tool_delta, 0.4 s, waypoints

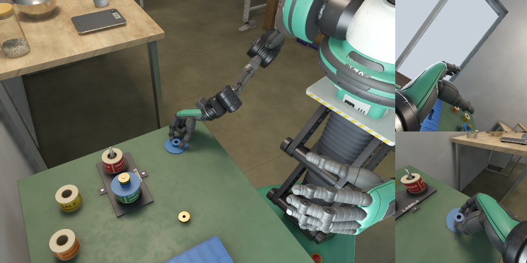R -65 729 683, -37 83 -42, -73 2 68, 13, tips 15 27 125, 15 68 126, 6 43 74, -10 40 66, -21 39 59. L 163 372 280, -88 2 47, 45 34 82, 96, tips 15 12 123, 21 -106 124, 4 -106 125, -13 -107 122, -28 -104 102. Camera 749, 0 71 70, 100 0 0

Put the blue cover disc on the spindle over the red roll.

R504500497500500500487t502522492i503479492m500500498r500501498l500500498 L500500500500500500500
